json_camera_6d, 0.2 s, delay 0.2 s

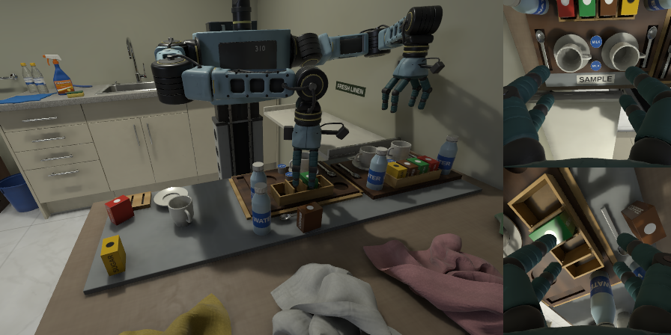R 133 16 639, 4 89 46, -21 46 -86, 63, tips 18 -40 131, 19 40 131, -19 40 131, -19 -39 131. L 457 -188 762, 4 89 45, -97 15 -21, 79, tips 19 48 131, 19 -47 132, -19 -48 131, -19 48 131. Base. Camera 420, -4 -89 -45
{"right": {"position": [0.133, 0.016, 0.639], "rotation": [0.977, 0.063, -0.205, -0.210, 0.460, -0.863], "gripper": 0.063, "thumb": [0.018, -0.040, 0.131], "index": [0.019, 0.040, 0.131], "middle": [-0.019, 0.040, 0.131], "ring": [-0.019, -0.039, 0.131]}, "left": {"position": [0.457, -0.188, 0.762], "rotation": [0.254, 0.428, -0.867, -0.966, 0.153, -0.208], "gripper": 0.079, "thumb": [0.019, 0.048, 0.131], "index": [0.019, -0.047, 0.132], "middle": [-0.019, -0.048, 0.131], "ring": [-0.019, 0.048, 0.131]}, "base": [0.000, 0.000, 0.000]}

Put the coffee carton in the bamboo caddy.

{"right": {"position": [0.128, 0.036, 0.601], "rotation": [0.642, 0.324, -0.695, -0.766, 0.320, -0.558], "gripper": 0.064, "thumb": [0.018, -0.040, 0.131], "index": [0.019, 0.040, 0.131], "middle": [-0.019, 0.040, 0.131], "ring": [-0.019, -0.039, 0.131]}, "left": {"position": [0.456, -0.188, 0.762], "rotation": [0.254, 0.428, -0.867, -0.966, 0.154, -0.207], "gripper": 0.079, "thumb": [0.019, 0.048, 0.132], "index": [0.019, -0.047, 0.131], "middle": [-0.019, -0.048, 0.131], "ring": [-0.019, 0.048, 0.131]}, "base": [0.000, 0.000, 0.000]}
